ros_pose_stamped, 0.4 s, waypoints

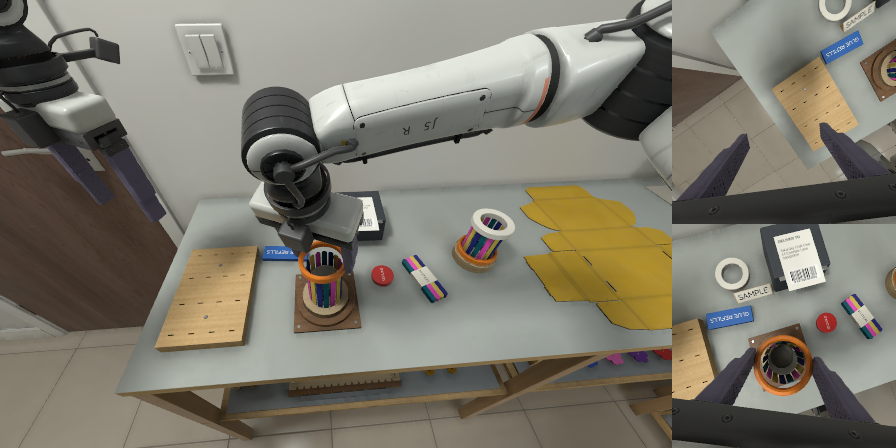R 421 -16 968, 24 -12 -96, -46 -89 0, 83. L 500 290 1046, 0 0 -100, -45 -89 0, 104. Base. Camera 151 -9 1322, 69 -7 -72, -11 -99 0
right_pose: {position: {x: 0.4207, y: -0.0164, z: 0.9675}, orientation: {x: 0.963, y: -0.232, z: 0.134, w: 0.032}}
right_gripper: {position: 0.0826}
left_pose: {position: {x: 0.4998, y: 0.2904, z: 1.0460}, orientation: {x: -0.972, y: 0.233, z: 0.001, w: 0.001}}
left_gripper: {position: 0.1039}
base: {forward: 0.0000, left: 0.0000, turn_left: 0.000}

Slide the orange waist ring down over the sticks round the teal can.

right_pose: {position: {x: 0.4206, y: -0.0176, z: 0.9274}, orientation: {x: 0.963, y: -0.232, z: 0.135, w: 0.032}}
right_gripper: {position: 0.0774}
left_pose: {position: {x: 0.4995, y: 0.2907, z: 1.0461}, orientation: {x: -0.972, y: 0.233, z: 0.001, w: 0.001}}
base: {forward: -0.0002, left: 0.0000, turn_left: 0.000}
